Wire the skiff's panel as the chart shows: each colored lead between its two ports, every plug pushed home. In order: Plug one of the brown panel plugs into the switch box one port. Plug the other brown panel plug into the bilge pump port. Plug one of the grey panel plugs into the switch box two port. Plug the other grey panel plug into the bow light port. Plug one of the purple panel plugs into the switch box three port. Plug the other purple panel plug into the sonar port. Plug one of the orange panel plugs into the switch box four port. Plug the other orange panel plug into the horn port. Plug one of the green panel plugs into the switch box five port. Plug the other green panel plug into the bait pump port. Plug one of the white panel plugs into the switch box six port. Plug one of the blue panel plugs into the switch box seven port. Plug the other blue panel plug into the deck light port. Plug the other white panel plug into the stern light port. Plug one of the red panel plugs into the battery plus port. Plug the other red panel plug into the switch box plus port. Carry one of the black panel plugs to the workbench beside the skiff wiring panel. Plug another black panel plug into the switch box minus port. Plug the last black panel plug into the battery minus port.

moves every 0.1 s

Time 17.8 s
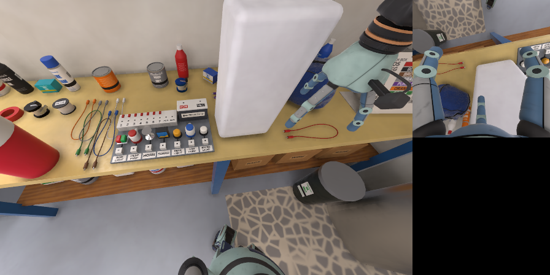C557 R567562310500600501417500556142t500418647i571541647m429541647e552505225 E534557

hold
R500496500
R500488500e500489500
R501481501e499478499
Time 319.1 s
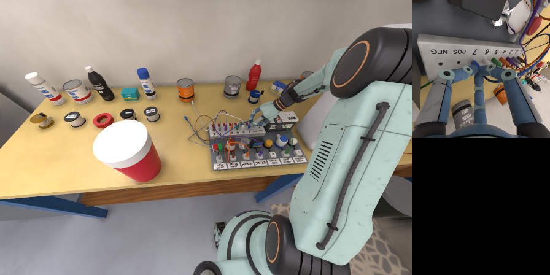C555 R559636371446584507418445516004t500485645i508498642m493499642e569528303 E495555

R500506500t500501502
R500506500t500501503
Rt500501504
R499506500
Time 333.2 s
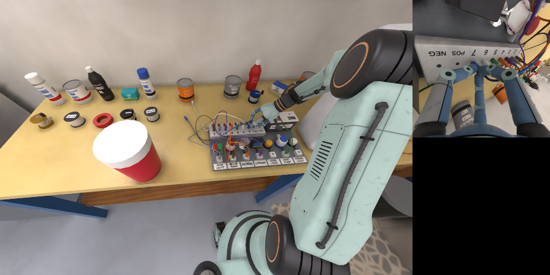C555 R559636370443582507420443517005t500483648i508498642m493499641e570529304 E495555

R499503500t500503498
R500503500t500504497
R500503499t500505496
R499501499t500505496
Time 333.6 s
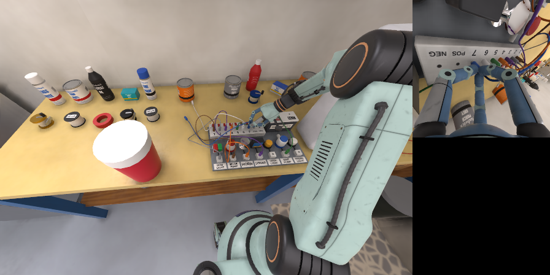C555 R559637370443582507420443516004t500485646i508498642m493499641e570529304 E495555

R498500500
R498501500t500504499
R498500501
hold
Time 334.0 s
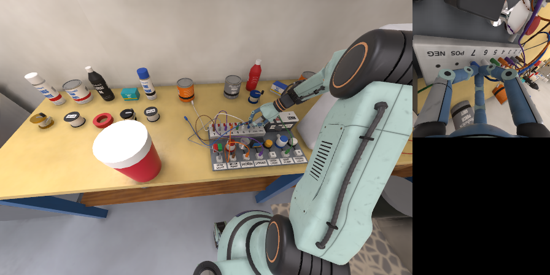C555 R558636370443582506420443517003t500486645i508498642m493499641e570529304 E495555

Rt500498503
R500502500t500497504
Rt500496504
R499503500
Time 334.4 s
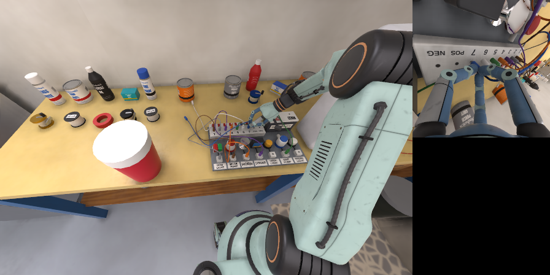C555 R558636370443582506420443517005t500483649i508498642m493500641e570529304 E495555

Rt500500499
R500501501t500502497
R500500502
Rt500504498
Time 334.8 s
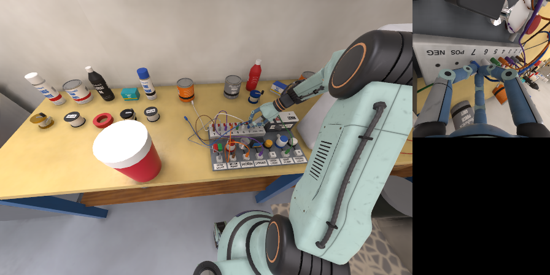C555 R558636371443582506420443517006t500483647i508498642m493499641e570529304 E495555

Rt500505498
R500499502t500506498
R500500502t500507497
R500502501t500508497
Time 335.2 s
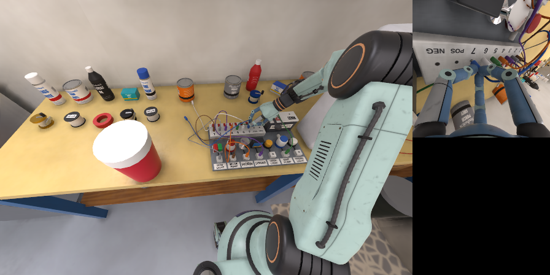C555 R558636371443582506420443517004t500484647i508499642m493500641e570530305 E495555

R500503500t500508497
R501503501
hold
R500501500
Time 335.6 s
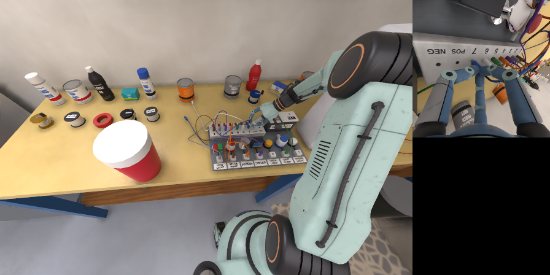C555 R558637371443582506420443517003t500487646i508500642m493501642e570530305 E495555

R501500501
R501501502
hold
R500502500
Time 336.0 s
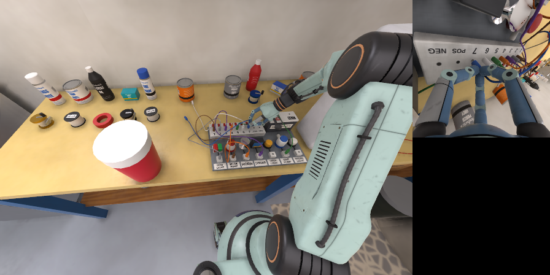C555 R559637372443582506420443517002t500487646i508500642m493501642e570530305 E495555

R500503500
hold
hold
R501501502
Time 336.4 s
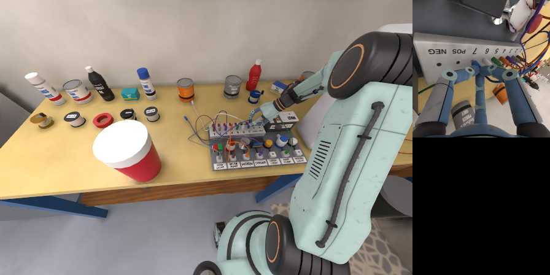C555 R559637371443582506420443517002t500487646i508500642m493501642e571530305 E495555

R501501501
R500502500
R500503500
hold
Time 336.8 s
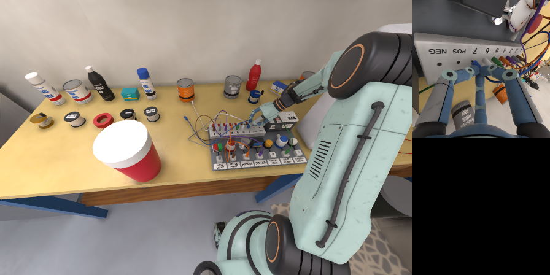C555 R559637371443582506420443517002t500488646i508501642m493501642e571530305 E495555

hold
hold
R502501500
R501502500
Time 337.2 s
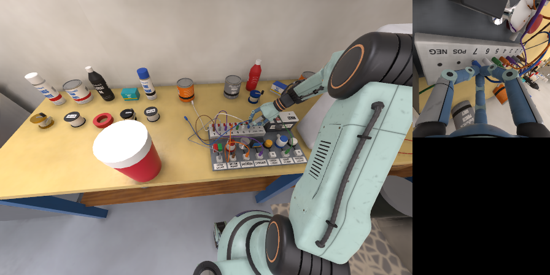C555 R559637371443582506420443517002t500488646i508500642m493501642e571530305 E495555

hold
R500503500
hold
hold
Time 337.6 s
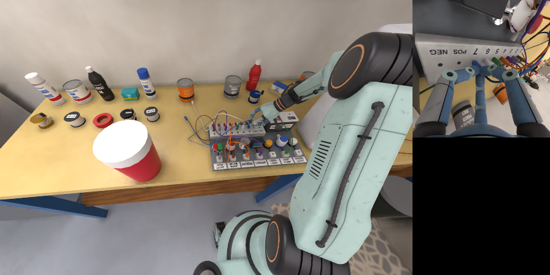C555 R559637371443582506420443517002t500488646i508501642m493501642e571530305 E495555

R502502500
R501501500
R500502500
hold
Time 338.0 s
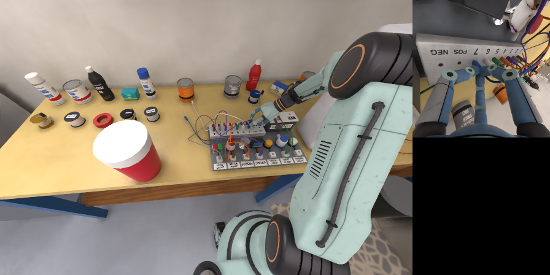C555 R559637371443582506420443517002t500488646i508501643m493501642e571530305 E495555

R500503500
hold
R501503500
R502502499
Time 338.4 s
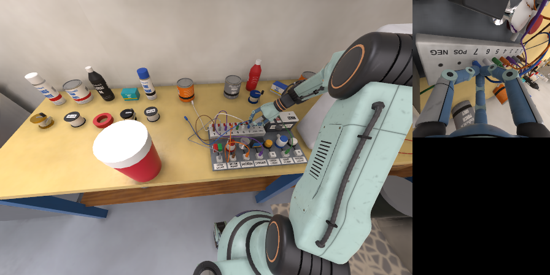C555 R559637371443582506420443517002t500488646i508501643m493501642e571530305 E495555

R501502499
hold
hold
R500503500
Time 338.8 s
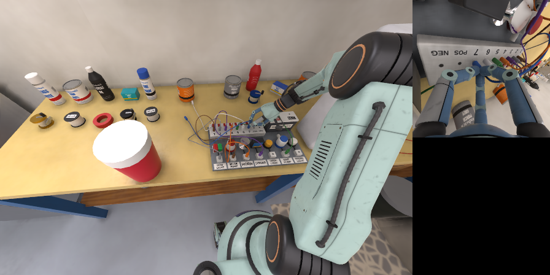C555 R559637371443582506420443517002t500488646i508501643m493501642e571530305 E495555

hold
R501503499
R501502499
hold
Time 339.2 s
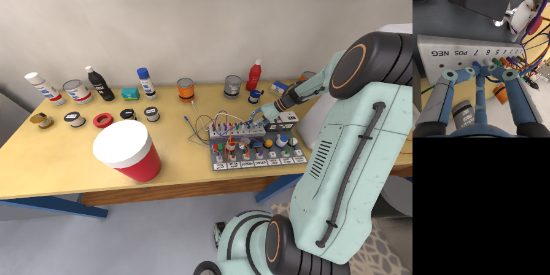C555 R560637371443582506420443517002t500488645i508501643m493502642e571530305 E495555

hold
R500502500
R500503500
hold
R500502498
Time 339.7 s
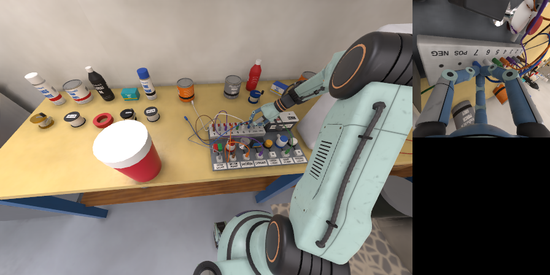C555 R559637371443582506420443517002t500488645i508501643m493502642e571530305 E495555

R501501498
R501502499
R500502500
R500503500
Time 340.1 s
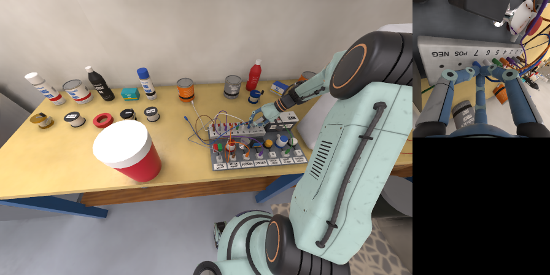C555 R560637371443582506420443517002t500488645i508501643m493502642e571530305 E495555

hold
hold
R499502498
R500502498
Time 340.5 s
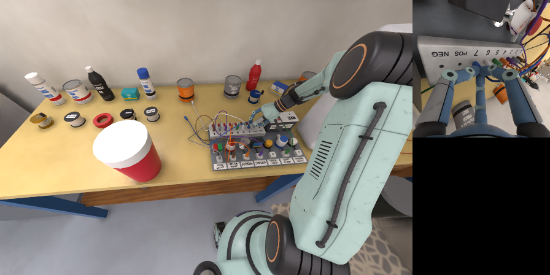C555 R559637370443582507420443517002t500488645i508501643m493502642e571530304 E495555

R500502500
Rt500493502
R500503500t500489503
R500504499t500487503
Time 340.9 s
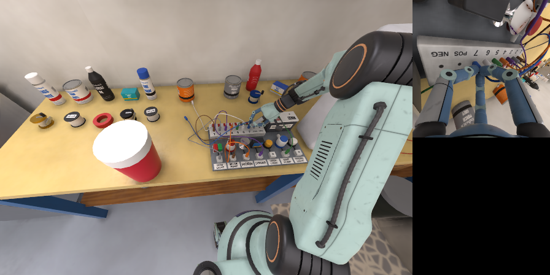C555 R559637371443582507420443516005t500484647i508500642m493501642e571530305 E495555

R500503498t500495501
R499502498t500503499
R499502499t500507499
R499502500
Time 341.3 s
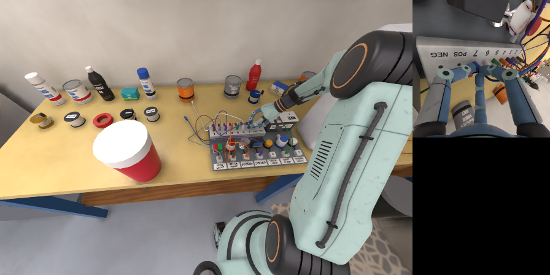C555 R559637370443582507420443516007t500481647i508499642m493500641e571529304 E495555

hold
R500503499
hold
R499502499
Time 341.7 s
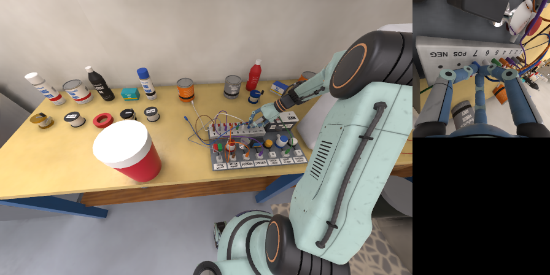C555 R559637370443582507420443516005t500484647i508499642m493500641e571529304 E495555

R499502498
hold
hold
R500503500
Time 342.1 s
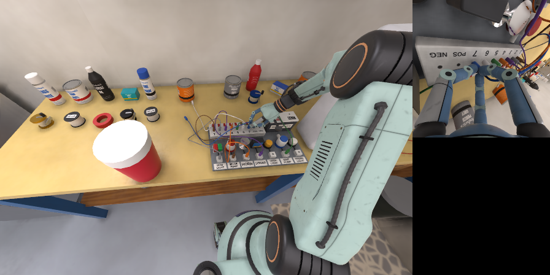C555 R559637370443582507420443516005t500483647i508499642m493500641e571529304 E495555

hold
R499504499
R498503498
R498502498
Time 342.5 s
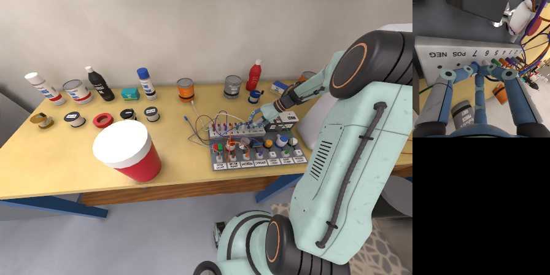C555 R559637370443582507420443516005t500483647i508499642m493500641e571529304 E495555

R499502500
hold
R500503500t500502498
R500504499t500503498
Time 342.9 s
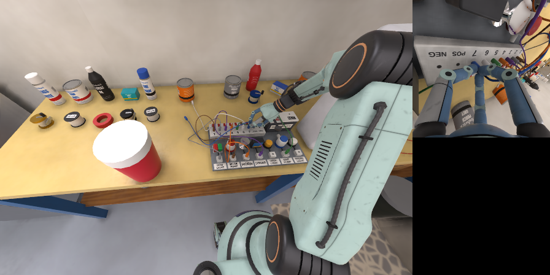C555 R559637370443582507420443516005t500483647i508499642m493500641e570529304 E495555

Rt500504497
R498503499t500504498
R497502499t500504498
R497502499t500504499
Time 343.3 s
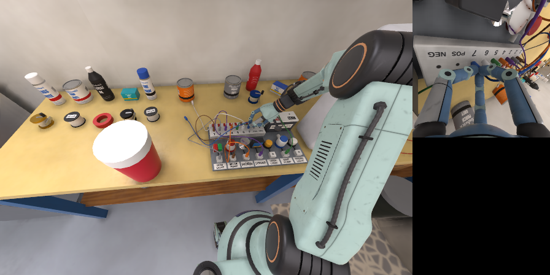C555 R558637370443582507420443516004t500485645i508498642m493500641e570529304 E495555

R497501499
R497500500
Rt500499501
Rt500498502
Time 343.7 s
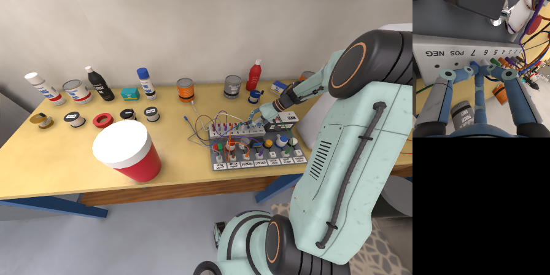C555 R558637370443582506420443517004t500485646i508498642m493500641e570529304 E495555

R499499500
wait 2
Rt500501500
hold
R499501500
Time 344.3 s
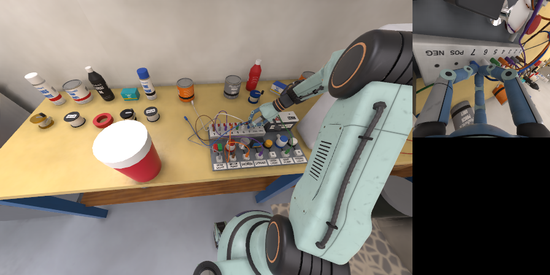C555 R558637370443582506419443517005t500484647i508498642m493499641e570529304 E495555

R500502500
R502503500
R503505500
R504507500
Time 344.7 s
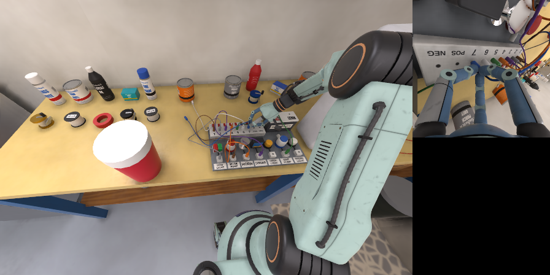C555 R558637371443582506420443517004t500485647i508499642m493501641e571530305 E495555

R505508500t500500499
R505508500
R504508500i484495489m514492489
hold
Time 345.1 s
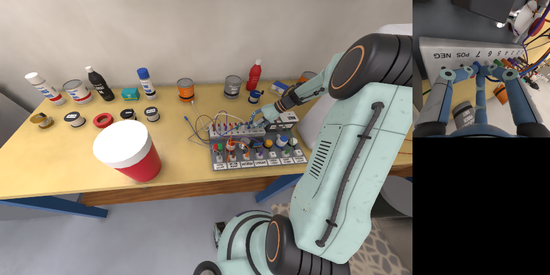C555 R560638371443582506420442516004t500485646i509501643m494502642e572531305 E495555

R502505500
Ri484495490
hold
R501505500499500499500
hold
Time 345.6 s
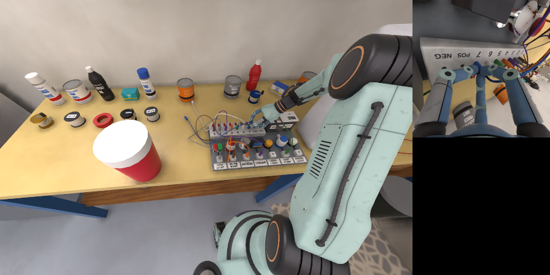C555 R560639371443582506420442517004t500485646i509501642m493503642e572531306 E495555

hold
Rt500493501i512512505m485510506
R501504500i515514505m483512506
R500503500t500494500i517515505m481513506
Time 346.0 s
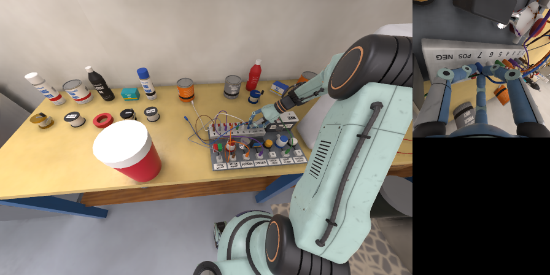C555 R560639370443582506420443517019t500480647i514508645m486508645e572531306 E495555

R498499500i508506502m491506503
Ri500499500m500499500
R500498500i496496499m504497499
R501496501m504497499
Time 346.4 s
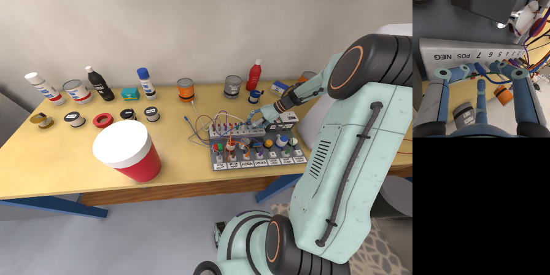C555 R560639370443582506420443517032t500478646i521513647m478513647e571531305 E495555

R503493500
R507487499
R510479499501500500500
R511470499505498499500
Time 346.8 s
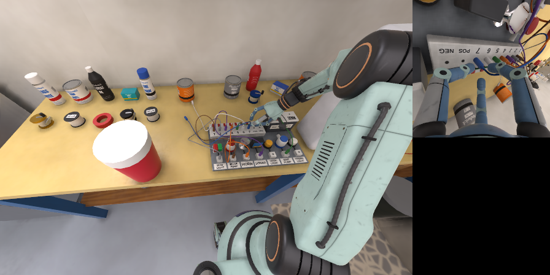C555 R563633370443582506420443517028t500478646i519511646m481511647e572528303 E495555

R509463498509496498500
R503457498516493497500
R495455499522490496500
R485456500525487494500
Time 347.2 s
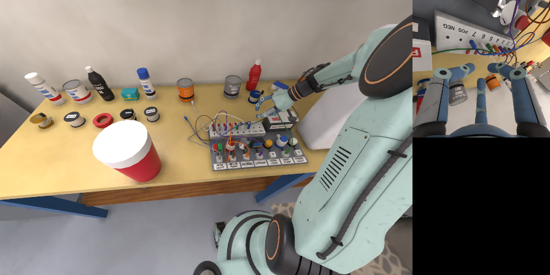C555 R564615370446582520416446495028t500478646i519511646m481511647e568518290 E495555

R476459501527485493500
R467464502527483492500
R462470502526481491500
R458476503525480490500
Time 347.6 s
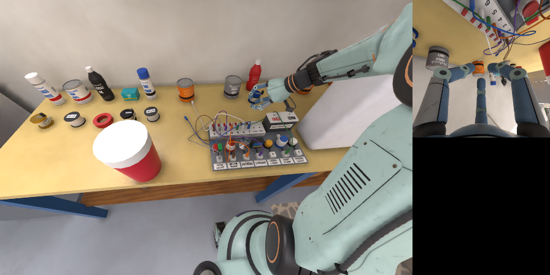C555 R551599372448577539417466455028t500478646i519511646m481511647e559510275 E495555

R454480504525480490500
R449484505524479490500
R448489505523478490500
R446493505522478489500
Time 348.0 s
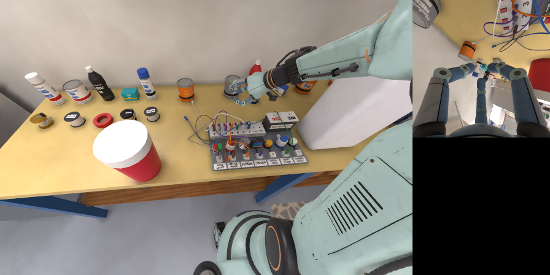C555 R529591374446569548434501425028t500478646i519511646m481511647e553507268 E495555

R444496505522478489500
R442499505522478488500
R441502506522479487500
R439504507522479487500
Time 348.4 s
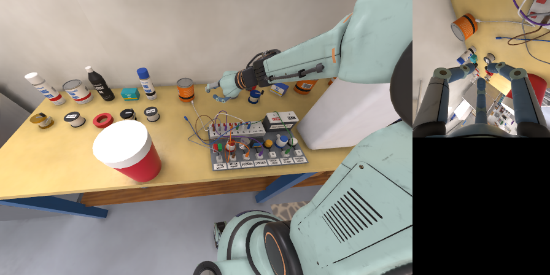C555 R504590376443563552465538415028t500478646i519511646m481511647e548507269 E495555

R438506506522479486500
R437509506521480484500
R436511507521482483500
R435514507520486482500
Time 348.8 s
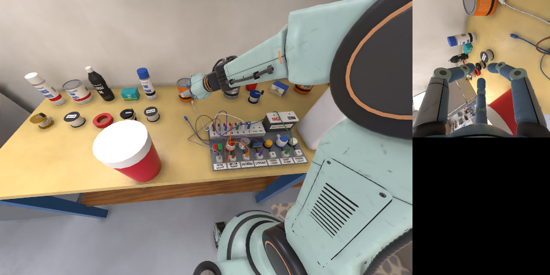C555 R477593379442561554502568427028t500478646i519511646m481511647e540510276 E495555

R436515506518492481500
R441516505514498482500
R450516504511502485500
R463512503508504489500
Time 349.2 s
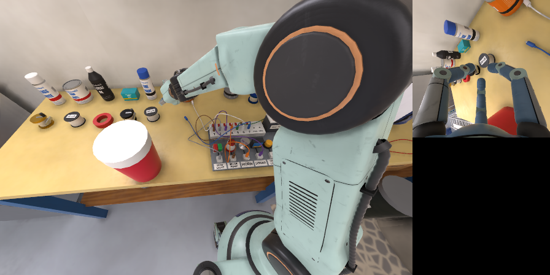C555 R452601381455562565526578443028t500478646i519511646m481511647e526516282 E495555

R477507503505503493500
R489503502503502497500
hold
hold
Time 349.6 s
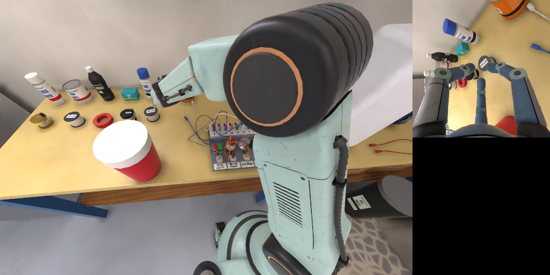C555 R446603382461561569529579446028t500478646i519511646m481511647e520519284 E495555

hold
hold
B500496500
B499489500
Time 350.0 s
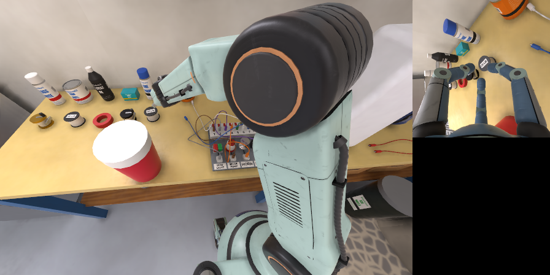C555 R446603382461561569529579446028t500478646i519511646m481511647e521519284 E495555

B499482500
B499476500
B498471500
B498468500
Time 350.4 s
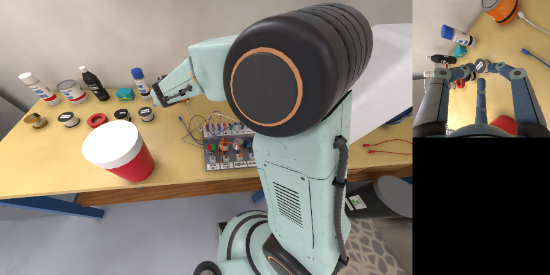C555 R446603382461561569529579446028t500478646i519511646m481511647e520519284 E495555

B498467500
B498468500
B498471500
B498475500
